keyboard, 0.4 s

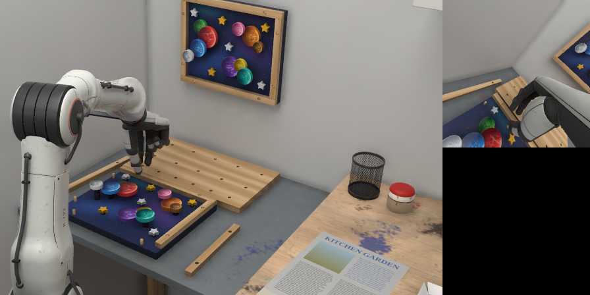R -192 796 1445, 4 100 4, 20 -4 98, 23, tips 21 44 177, 33 88 178, 9 89 178, -14 57 94, -31 56 84. Base. Camera 886, 2 46 89, 100 -3 0

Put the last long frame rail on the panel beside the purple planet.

> a32 w10 i2 q16 x1
